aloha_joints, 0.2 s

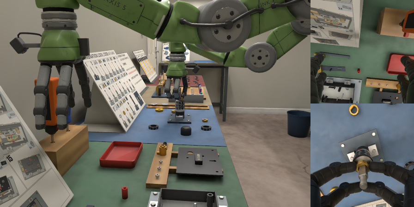R joints -8 -20 54 78 122 145 31, 445 -143 81, 1 0 -100, -16 99 0, 17, tips 19 -15 131, 18 18 130, -18 5 131, -18 -7 131. L joints 42 -36 94 57 115 154 -164, 344 435 178, 0 0 -100, 54 -84 0, 126, tips 18 74 147, 18 -74 147, -18 -74 147, -18 74 147. Torso joints 793. Base. Camera -80 744 306, 56 -80 -23, -82 -58 -1
[0.734, -0.626, 1.632, 1.003, 2.001, 2.690, -2.871, 1.00, 0.018, 0.074, 0.147, 0.018, -0.074, 0.147, -0.018, -0.074, 0.147, -0.018, 0.074, 0.147, -0.147, -0.344, 0.945, 1.353, 2.136, 2.526, 0.547, 0.14, 0.019, -0.015, 0.131, 0.018, 0.018, 0.130, -0.018, 0.005, 0.131, -0.018, -0.007, 0.131, 0.793, 0.000, 0.000, 0.000]

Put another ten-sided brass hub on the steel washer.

[0.734, -0.626, 1.632, 1.004, 2.001, 2.690, -2.871, 1.00, 0.018, 0.074, 0.147, 0.018, -0.074, 0.147, -0.018, -0.074, 0.147, -0.018, 0.074, 0.147, -0.147, -0.343, 0.936, 1.359, 2.144, 2.516, 0.555, 0.14, 0.019, -0.016, 0.131, 0.018, 0.019, 0.130, -0.018, 0.006, 0.131, -0.018, -0.008, 0.131, 0.793, 0.000, 0.000, 0.000]
